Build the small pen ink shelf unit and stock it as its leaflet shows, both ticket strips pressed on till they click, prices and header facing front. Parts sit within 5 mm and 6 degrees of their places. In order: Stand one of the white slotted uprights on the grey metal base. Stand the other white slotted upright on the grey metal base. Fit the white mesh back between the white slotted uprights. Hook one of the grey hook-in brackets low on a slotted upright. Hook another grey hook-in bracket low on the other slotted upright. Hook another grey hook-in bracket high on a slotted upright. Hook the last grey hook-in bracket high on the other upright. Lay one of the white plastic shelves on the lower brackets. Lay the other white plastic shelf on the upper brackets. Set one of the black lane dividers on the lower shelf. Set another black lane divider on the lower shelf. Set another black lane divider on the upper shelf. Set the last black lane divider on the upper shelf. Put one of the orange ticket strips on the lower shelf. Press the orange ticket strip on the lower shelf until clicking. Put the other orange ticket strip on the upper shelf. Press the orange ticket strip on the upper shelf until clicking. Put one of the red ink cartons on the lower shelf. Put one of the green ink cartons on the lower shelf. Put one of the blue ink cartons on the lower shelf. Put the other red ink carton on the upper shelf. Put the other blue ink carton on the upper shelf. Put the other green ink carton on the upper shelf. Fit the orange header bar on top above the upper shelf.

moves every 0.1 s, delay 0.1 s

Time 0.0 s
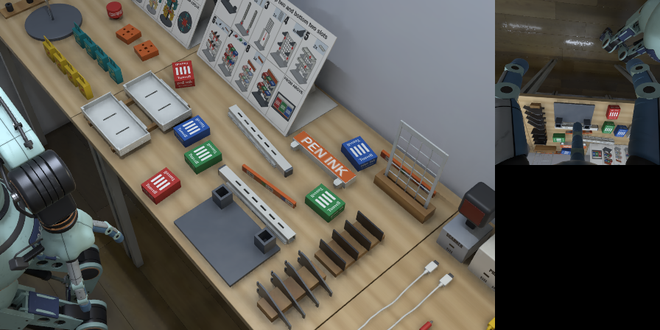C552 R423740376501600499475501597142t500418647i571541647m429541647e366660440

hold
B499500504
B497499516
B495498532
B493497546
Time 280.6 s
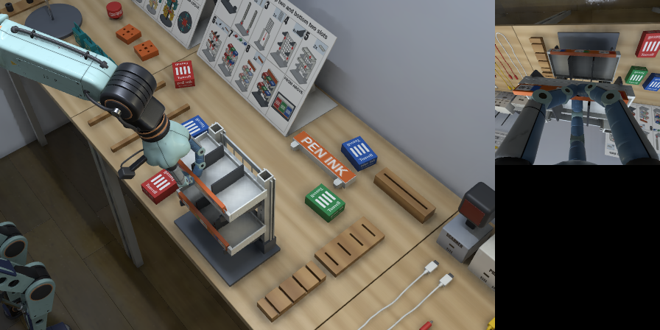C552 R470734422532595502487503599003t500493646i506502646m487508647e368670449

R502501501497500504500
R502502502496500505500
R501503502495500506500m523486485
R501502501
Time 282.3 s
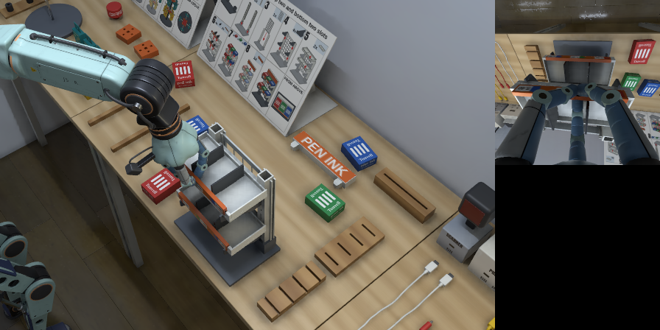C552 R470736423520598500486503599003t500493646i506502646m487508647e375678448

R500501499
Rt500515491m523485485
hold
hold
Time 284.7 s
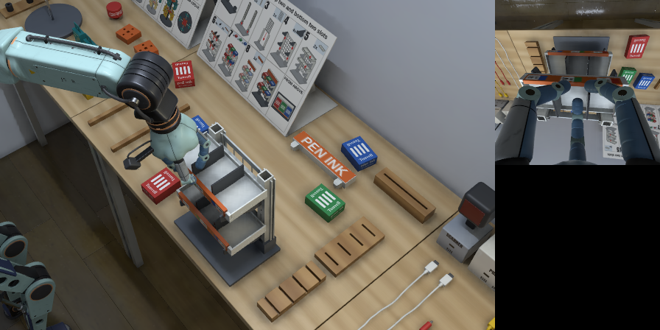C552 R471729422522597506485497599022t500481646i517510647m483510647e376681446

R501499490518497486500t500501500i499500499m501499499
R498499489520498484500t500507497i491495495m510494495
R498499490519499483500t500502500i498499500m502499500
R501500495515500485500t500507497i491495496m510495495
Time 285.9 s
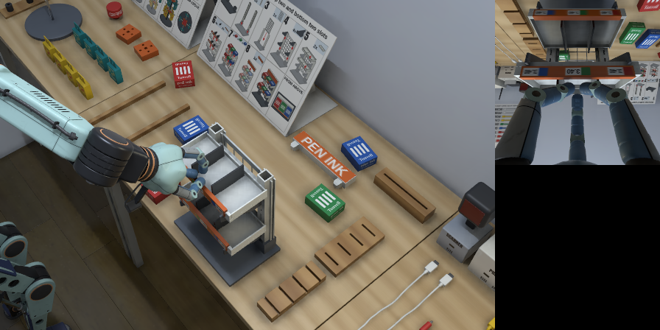C552 R474730420552574542474466591010t500487646i511506647m489506647e367674436

hold
hold
R501504502499500500500
R502508503
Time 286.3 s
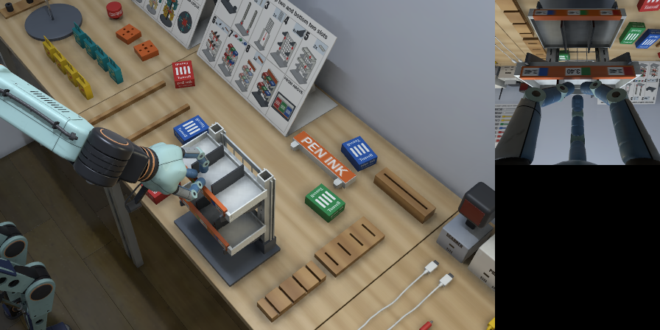C552 R475730420552574542474467591012t500486646i512507647m488507647e367674436

R502509503
R501509501
R500510500t500498501i501500500
R501511501t500496502i502499500
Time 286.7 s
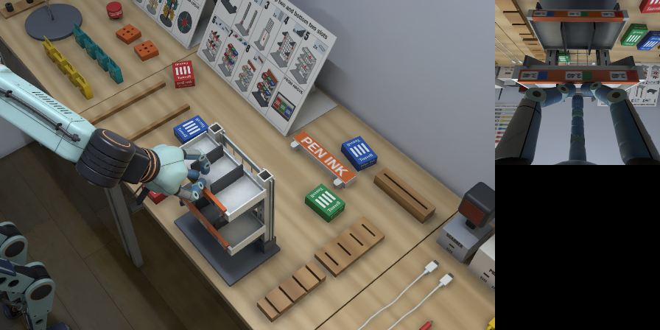C552 R475733421552574542474467591010t500489645i511508647m488507647e367674436

R501512501t500495503i503498500
R501513501t500493504i505497501
Rt500492505
Rt500490505
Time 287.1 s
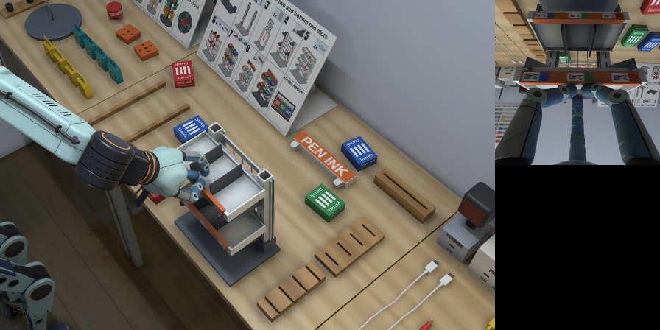C552 R475734421553574541474468591008t500491644i509509646m488507647e367674436

R502507502t500489506i506496502
R502503502t500487506i507496502
R502502502t500487506i507496502
R503502502t500487506i507497502
Rt500488505
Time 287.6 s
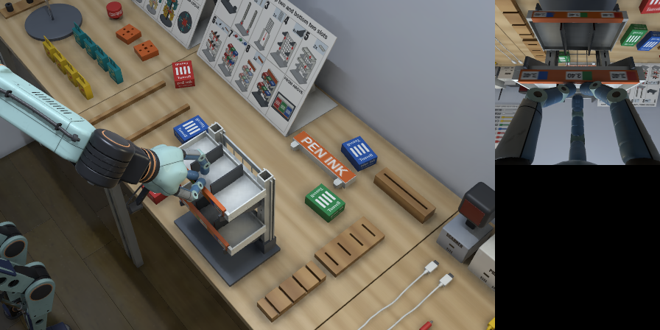C552 R475733421552575542474467591010t500488646i511506646m488507647e367674437

R501503500
R500500499i505502502
R499495498t500491502i505503502
R496490495t500494501
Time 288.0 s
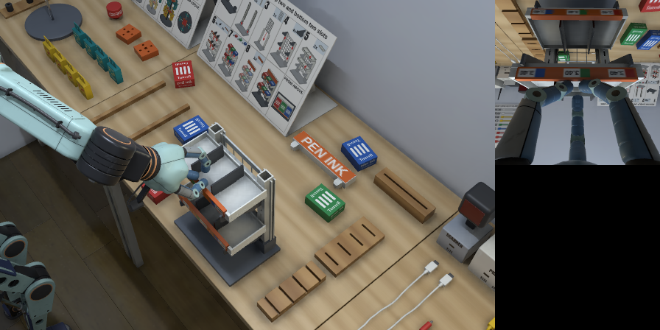C552 R475732422552575542474467591014t500483649i514503647m488507647e367674437

R492487493t500498500i498503500
R493490495t500506498i496502499
R498497499t500508497i495501499
Rt500507497i497500499
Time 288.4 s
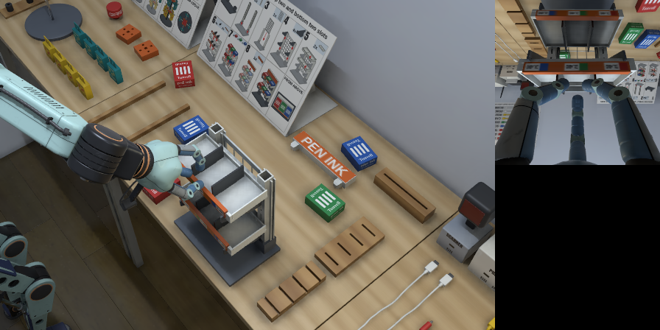C552 R473728420552575542474467591020t500477650i516507648m488507647e365672436

hold
R499500499
R494500495t500501500
R489500491
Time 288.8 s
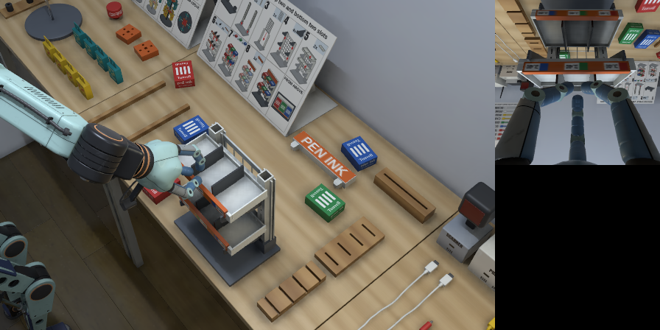C552 R473728420552575542474467591013t500485647i513507647m488507647e365672436

R484500487
R481500485
R484500487
R488500491
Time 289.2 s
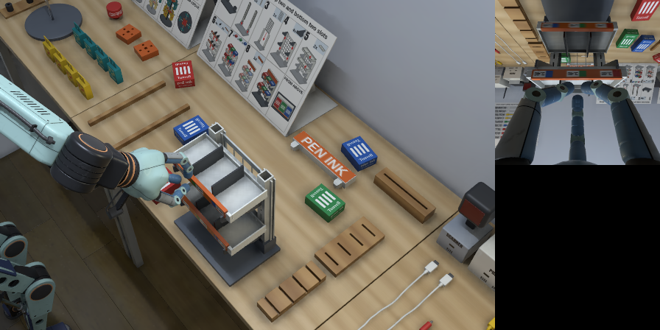C552 R466728414552575542474467591013t500486647i513507647m488507647e361669435

R494500496
hold
hold
R500501500
R500506499e500505500
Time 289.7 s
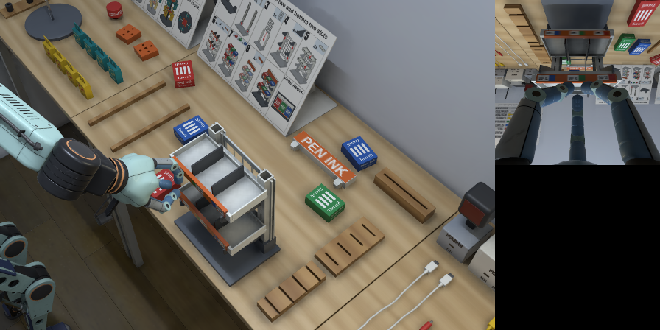C552 R463728412552575542474467591013t500486647i513507647m488507647e360667434

R499513499e500514500
R499520499500500501500e499523500
R499523499e500526501
R500523500e499524501
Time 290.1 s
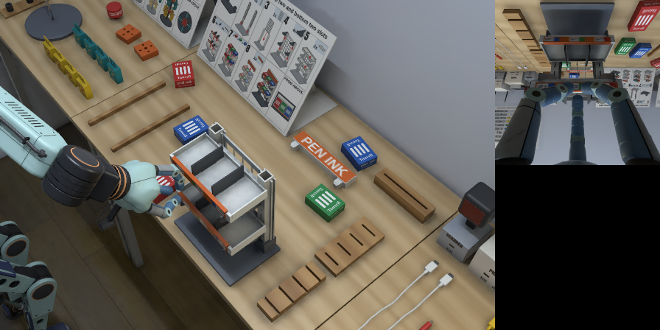C552 R463734411551575541475467591013t500486647i513507647m488507647e360673434

R501521501e499522501
R501518500e499521501
R500517500e499520501
R500517500500500499500e499519501
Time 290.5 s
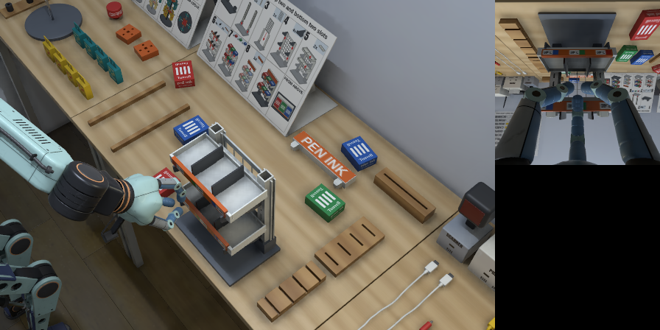C552 R463742411551575541474467591013t500486647i513507647m488507647e360683434

R501517500e499519501
R501519500e500520500
R501519500e500520500
R500516500e500519501
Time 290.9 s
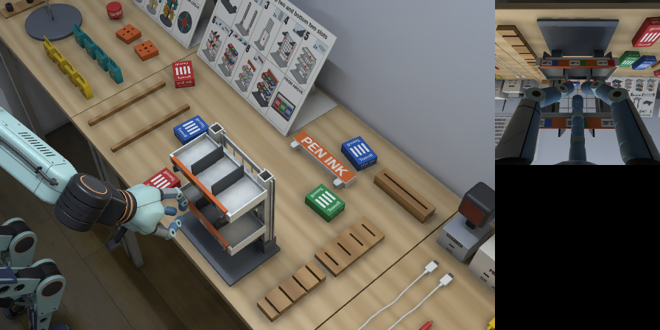C552 R463751411552575541474467591013t500486647i513507647m488507647e360692434

R500508500e499514501
hold
hold
hold
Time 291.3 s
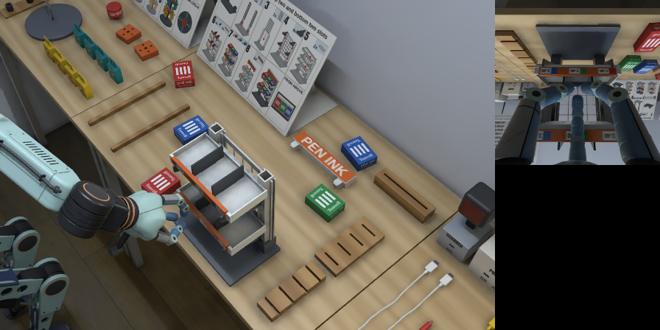C552 R463755411552575541474468591013t500486647i513507647m488507647e360698434

hold
hold
R494501504501504503500t500488500i510506500m490506500
R488501508502508507500t500476500i520512500m479512500
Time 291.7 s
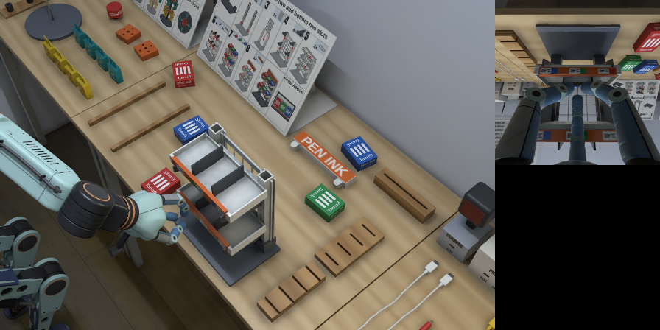C552 R463755411552575541474468591013t500486647i513507647m488507647e360698434

R480501513502512512500t500469500i527516500m472516500
R472503518502516516500
R464506526503520519500
R458510532503524521500
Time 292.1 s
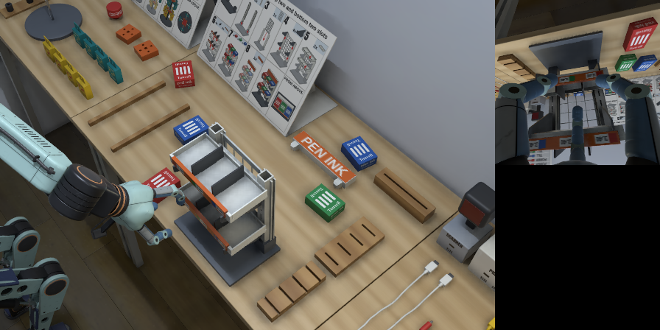C552 R454756417546582535497462592069t500456647i536521647m464521647e354690441

R460516538502525521500i502501500
R465522543501525521500
R477524547499524518500
R490524548497521514500
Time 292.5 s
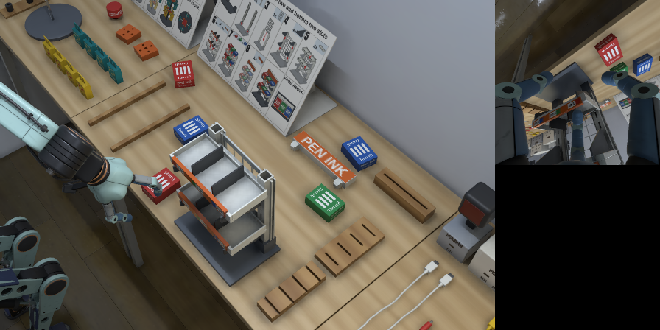C552 R437764432531592524543464583079t500453647i541524647m459524647e344680455

R497528543496516513500
R501532536496512512500
R502533524497508509500
R502531516498505506500
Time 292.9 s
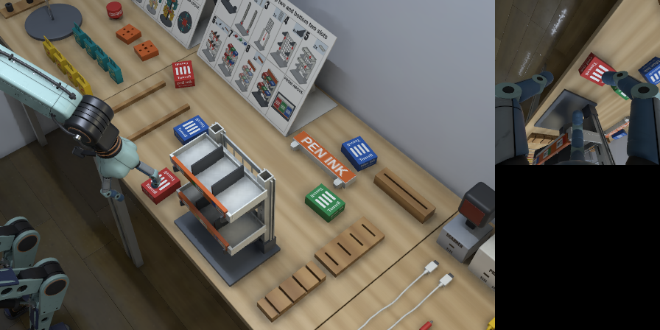C552 R434774449518597513566478571079t500453647i541524647m459524647e346681464

R501523508499502503500
R501516503500500501500
R500509502
hold
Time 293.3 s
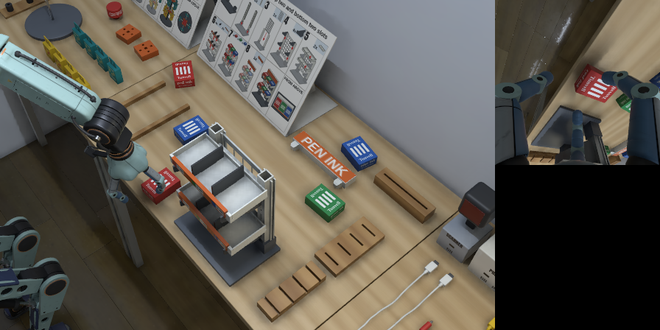C552 R434787455511599509572485567079t500453647i541524647m459524647e352685465

hold
hold
hold
R501506500
R501513500
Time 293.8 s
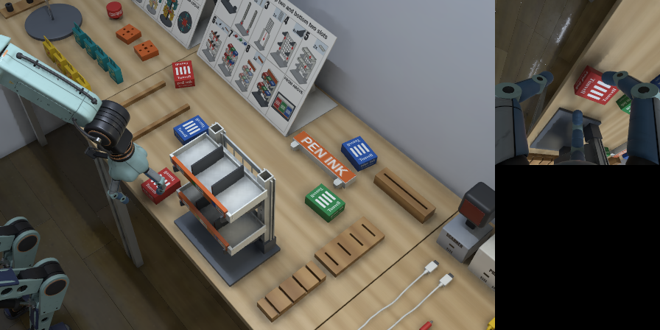C552 R434787455511599510572485567079t500453647i541524647m459524647e352685465

R501518501
R501520501500501501500
R502517501
R502513501500500500500
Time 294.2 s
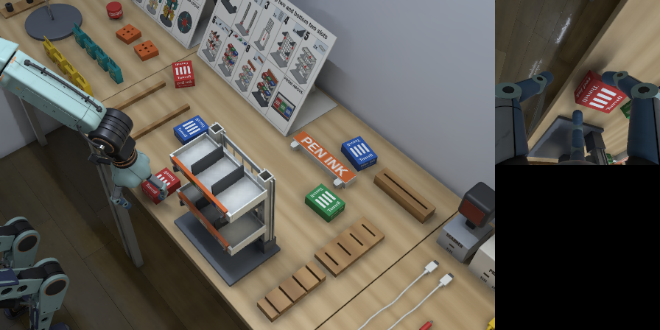C552 R435795456511599510573485567079t500453647i541524647m459524647e356688465

R501506501
hold
hold
Rt500505500i496497500m504497500
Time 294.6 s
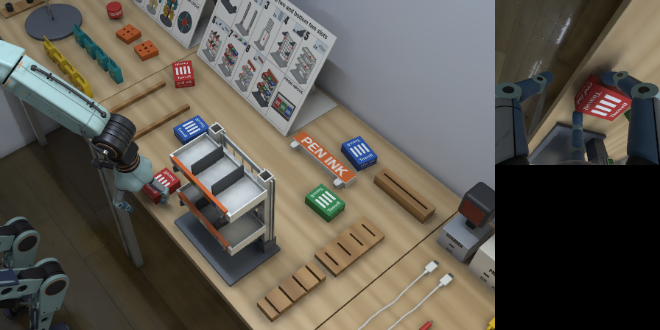C552 R435798456511599510573486567079t500453647i541524647m459524647e357689465

hold
Rt500505500i496497500m504497500
Rt500505500i495498500m504498500
Rt500505500i495498500m505498500
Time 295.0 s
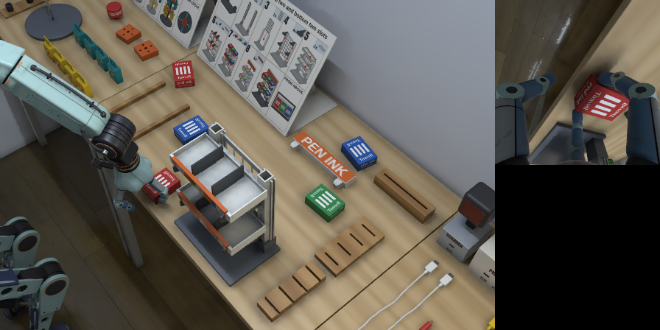C552 R435798456511599510573485567070t500458647i537521647m462521647e357689465

Rt500502500i498499500m502499500
Rt500502499i497498499m503498499
hold
R500499501502500498500
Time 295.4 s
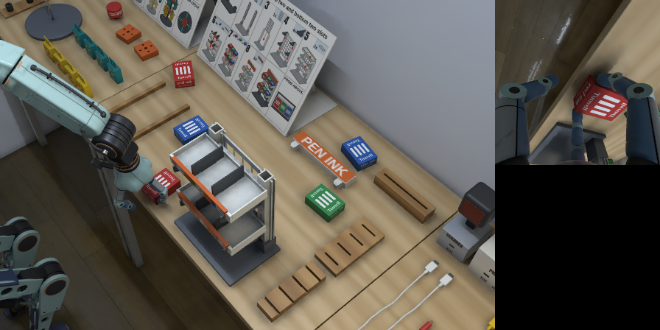C552 R435798456511599510573485567063t500462646i535520647m464520647e357689465

R501497501505500494500
R501496501508500491500
R501495502511500488500
R502496502512500487500
